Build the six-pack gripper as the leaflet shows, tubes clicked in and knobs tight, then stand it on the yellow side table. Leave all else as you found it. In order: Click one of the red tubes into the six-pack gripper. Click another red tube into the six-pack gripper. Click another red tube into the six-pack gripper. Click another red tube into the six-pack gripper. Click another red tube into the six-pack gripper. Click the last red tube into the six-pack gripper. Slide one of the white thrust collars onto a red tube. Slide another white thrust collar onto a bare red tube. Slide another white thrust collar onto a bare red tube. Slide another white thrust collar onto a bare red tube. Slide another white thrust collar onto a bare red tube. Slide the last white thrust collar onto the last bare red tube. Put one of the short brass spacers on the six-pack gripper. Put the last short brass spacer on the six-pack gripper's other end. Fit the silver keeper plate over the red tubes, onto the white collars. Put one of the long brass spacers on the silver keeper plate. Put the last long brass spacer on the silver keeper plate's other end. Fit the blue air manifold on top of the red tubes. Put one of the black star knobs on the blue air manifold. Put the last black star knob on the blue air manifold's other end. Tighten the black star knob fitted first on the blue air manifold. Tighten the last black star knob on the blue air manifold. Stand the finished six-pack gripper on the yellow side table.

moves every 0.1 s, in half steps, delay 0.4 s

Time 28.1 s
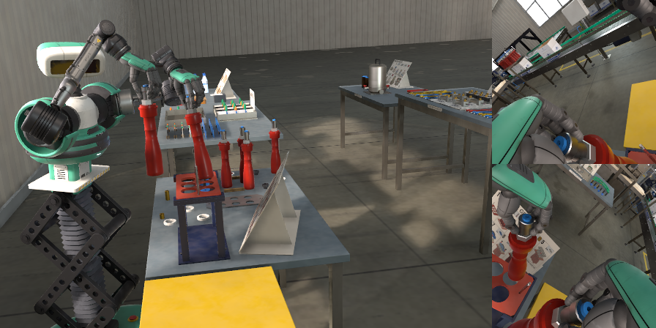C517 R418553634500600500600500508020t515528624i520563626m504564625r488557622l472559609e357560579 L446570668518597483431525568020t515471624i521436626m504436625r488442622l472440609e417571767

hold
hold
hold
L500508500
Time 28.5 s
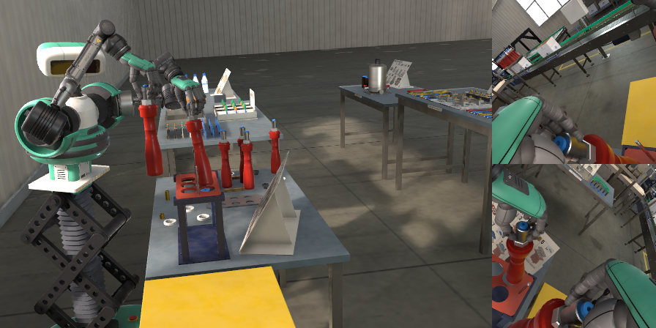C517 R418553634500600500600500508020t515528624i520563626m504564625r488557622l472559609e357560579 L446573668518597483431525568020t515471624i521436626m504436625r488442622l472440609e417573767

L499518502
L498522505
L494516508
L489508510
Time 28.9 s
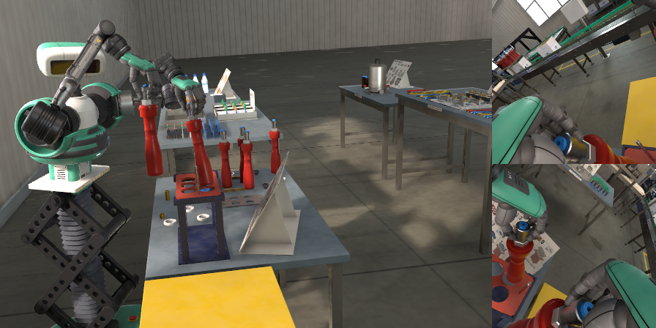C517 R418553634500600500600500508020t515528624i520563626m504564625r488557622l472559609e357560579 L446573668518597483431525568020t515471624i521436626m504436625r488442622l472440609e417574768

L485504513500500500500
L494502504504500502500
L508506492507500505500
L517508481508500508500
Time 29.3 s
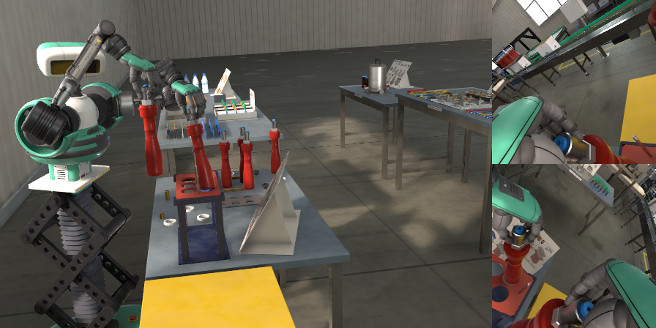C517 R418553634500600500600500508020t515528624i520563626m504564625r488557622l472559609e357560579 L446578669518597483431525568020t515471624i521436626m504436625r488442622l472440609e416576770

L518508479508500508500
L512502488
L503498497502500501500
R497496503 L499496502500500500500
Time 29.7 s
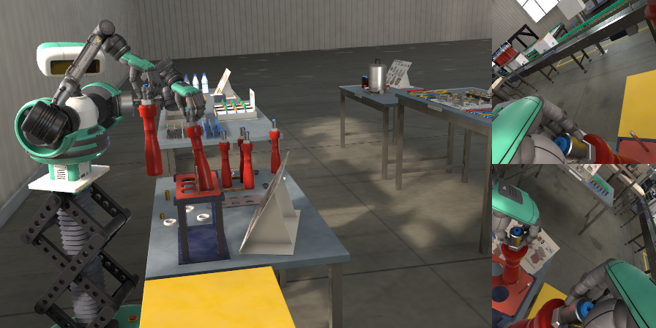C517 R418553634500600499600500508020t515528624i520563626m504564625r488557622l472559609e357560579 L446579669516598485430521568020t515471624i521436626m504436625r488442622l472440609e416576769

hold
L497496501
hold
L501500498502500501500
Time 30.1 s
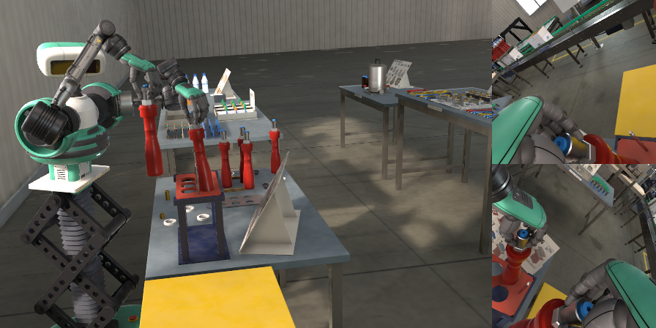C517 R418553634500600500600500508020t515528624i520563626m504564625r488557622l472559609e357560579 L448580667513599488429517569020t515471624i521436626m504436625r488442622l472440609e417575765

L516520483506500507500
L532542468511500514500
Rt500524492 L533568464513500515500
L527582473511500509500
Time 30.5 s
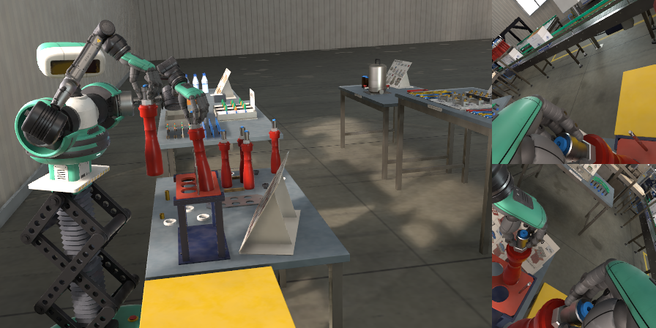C517 R418553634500600500600500508020t515528624i520563626m504564625r488557622l472559609e357560579 L448580666512599489429517569020t515471624i521436626m504436625r488442622l472440609e417575765

L515594485507500505500
L508596492503500503500
L503600499
L499598502e494552513
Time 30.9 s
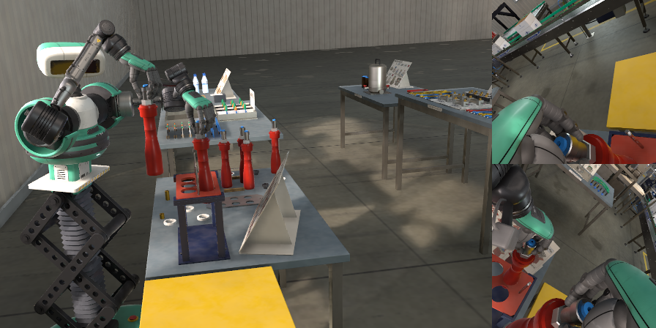C517 R418553634500600500600500508020t514528624i520563626m504564625r488557622l472559609e357560579 L454593661504600497429505570020t515471624i521436626m504436625r488442622l472440609e418577757

L497582501e493546510
L497560501
L497530501
L497510501
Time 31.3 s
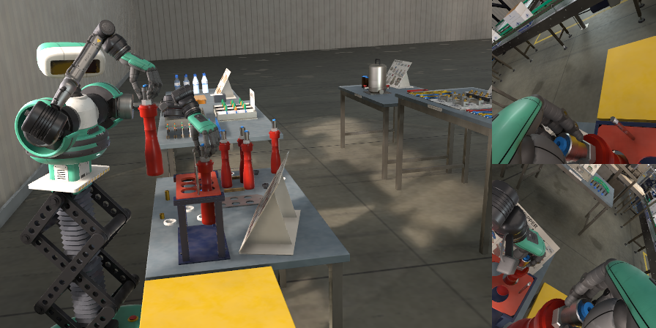C517 R418553634500600499600500508020t514528624i520563626m504564625r488557622l472559609e357560579 L455613660502600498428502570020t515471624i521436626m504436625r488442622l472440609e418586758

Rt503524492i500485495
hold
hold
L499504502
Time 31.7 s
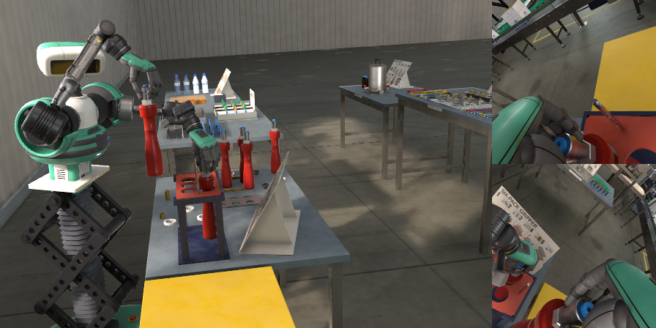C517 R418553634500600500600500508021t514528624i520563626m504564625r488557622l472559609e357560579 L455622660502600498428503570020t515471624i521436626m504436625r488442622l472440609e417590759

L498512504
L498518504
L497516501
L498510499
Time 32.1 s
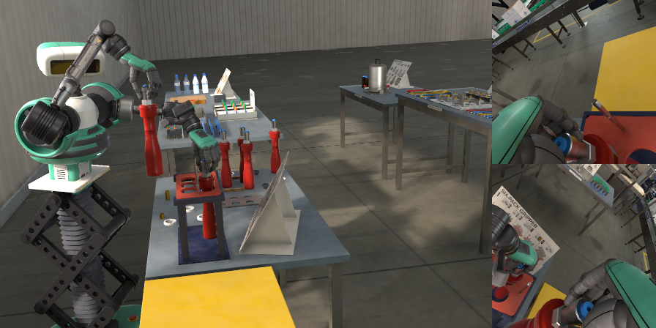C517 R418553634500600500600500508020t515528624i522563626m504564625r488557622l472559609e357560579 L455622660502600498428503570020t515471624i521436626m504436625r488442622l472440609e417591759

hold
Lt501477492m501510495
hold
hold
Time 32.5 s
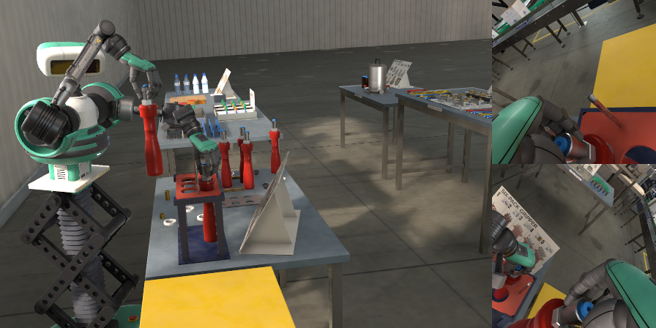C517 R418553634500600500600500508020t515528624i522563626m504564625r488557622l472559609e357560579 L455626660502600498428503570020t515471624i521436626m504436625r488442622l472440609e416592759

L499496502
hold
L500496504
hold
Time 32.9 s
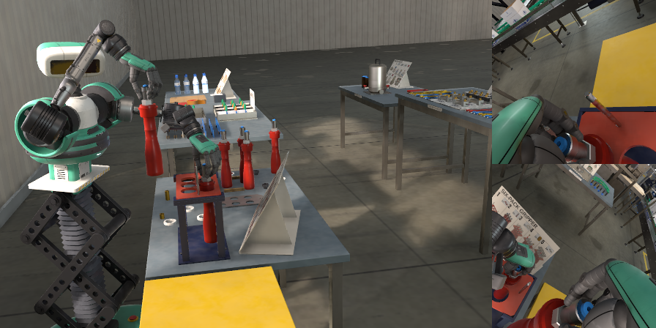C517 R418553634500600500600500508020t515528624i522563626m504564625r488557622l472559609e357560579 L455626660502600498428503570020t515471624i521437626m504436625r488442622l472440609e416592759

L499496502
hold
Rt504524492
hold
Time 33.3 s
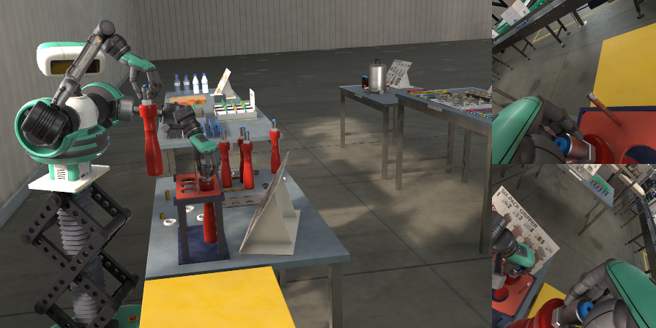C517 R418553634500600500600500508020t515528624i522563626m504564625r488557622l472559609e357560579 L455626660502600498428503570020t515471624i521437626m504436625r488442622l472440609e416592760

L497504501t503471489i499519493m501511495
L497520501t503470488
L499532502
L500530500i498520492
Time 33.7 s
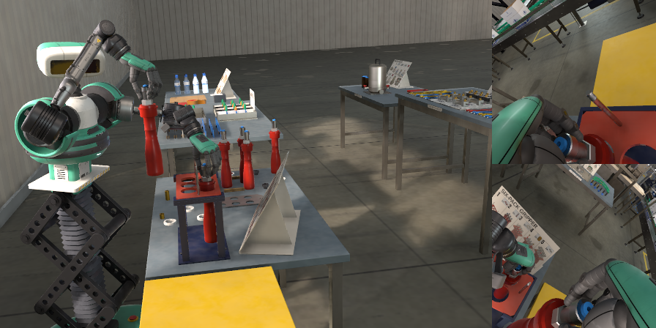C517 R418553634500600500600500508020t516528624i522563626m504564625r488557622l472559609e357560579 L455626660502600498428503570020t515471624i521437626m504436625r488442622l472440609e416592760

L499526502
L498530504502500501500
L498534504
Lt505467486i500519493m500511497
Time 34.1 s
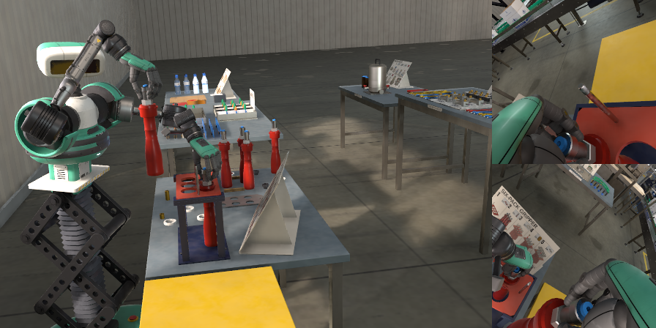C517 R418553634500600500600500508020t516528624i522563626m504563625r488557622l472559609e357560579 L455630660502600498429503570020t515471624i521437626m505436625r488442622l472440609e416594760

Lt505465484i500521492m500512496
Lt506464483i500522492
L501520503
L501498503t505465484i499522492
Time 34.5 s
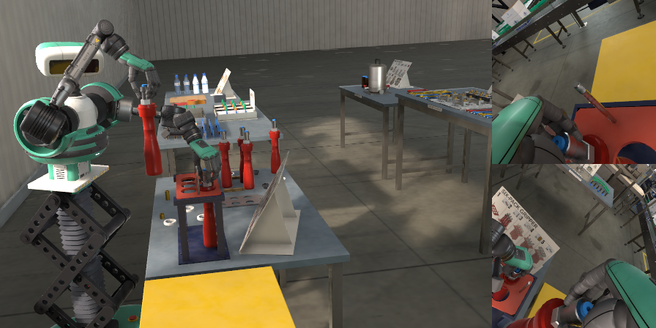C517 R417553634500600499600500508020t516528624i522563626m504563625r488557622l472559609e356560579 L455631660503600497429504570020t514471624i520436625m505435625r488442622l472440609e416594760

L500488500
Rt501524492m500492497 L500488500t504467486i498521492
Lt504469487i497519493m500511496
Lt503471489i497517494m500510497
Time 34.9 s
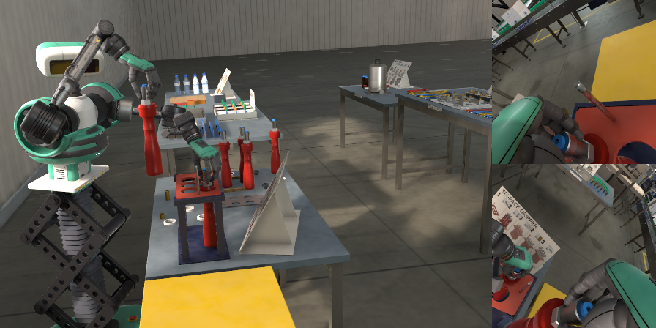C517 R417553634500600499600500508020t516528624i522563626m504563625r488557622l472559609e357560579 L455631660502600498429503570019t515469623i522436626m504435625r488442622l472440609e416594760

Lt503474490i498516494m500509497
Lt503476491
L499494502t502482494i499511496m501506497
Lt500494498i499504499m500502499
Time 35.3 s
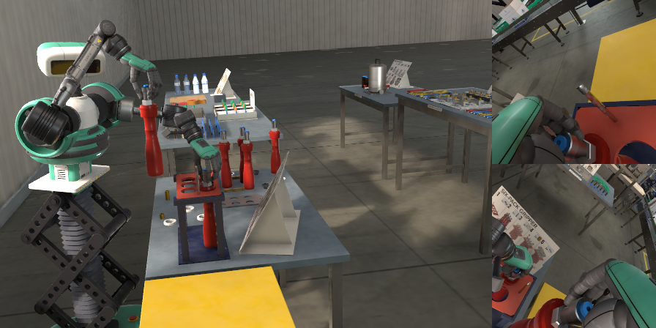C517 R418553634500600500600500508020t515528624i522563626m504564625r488557622l472559609e357560579 L455630660502600498429502570020t515470624i522436626m504435626r488442622l472440609e416594760

Lt499500500i499499500m500499500r500499500l500499500
Lt500501500i500499500m500499500r500498500l500498500
Lt500501500i500498500m500498500r500497500l500497500
Lt500502500i500498500m500497500r500497500l500497500
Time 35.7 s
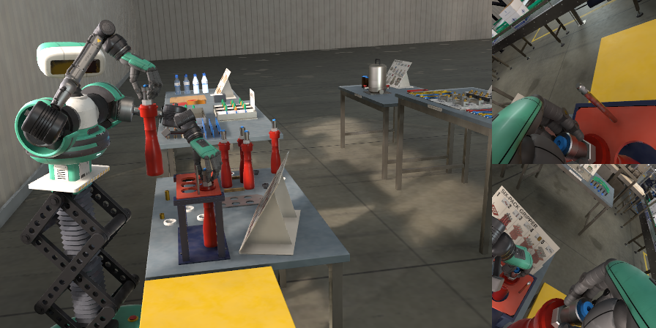C517 R418553634500600500600500508020t515529624i522563626m504564625r488557622l472559609e357560579 L455630660502600498429502570021t515471624i522435626m504435626r488442622l472440609e416594760

Lt500506500i500495500m500495500r500493500l500493500
Lt500508500i499493500m500493500r500487500l500490500
Li499495499m500495499r500490500l500490500
Lt500503500r500493500l500492500
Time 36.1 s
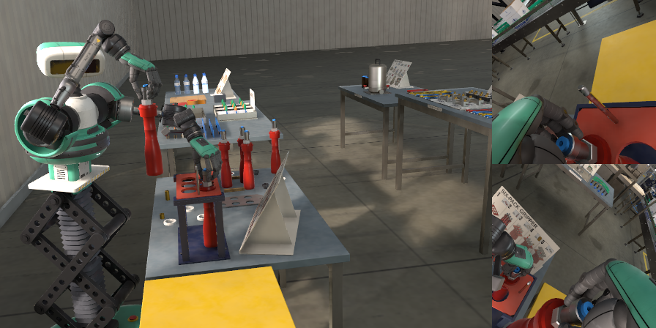C517 R417553634500600500600500508020t515529624i522563626m504564625r488557622l472559609e357560579 L455629660502600498429503570025t515473624i522433626m503432626r488439622l472437609e416593760

hold
Lm501500500
L498494499
L500466500
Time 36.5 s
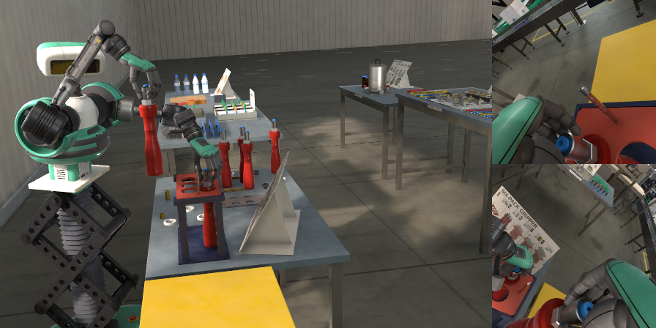C517 R418553634500600500600500508020t515529624i522563626m504564625r488557622l472559609e357560579 L455629660502600498429502570038t515480624i521427625m503426625r488428622l472426609e416593760

R502498505501498498500 L498432504
R518498528502486495500 L493414525500496500500
R538498554504472491500 L483416554500492500500e500472539
R549498572506464487500 L477430582500488500500
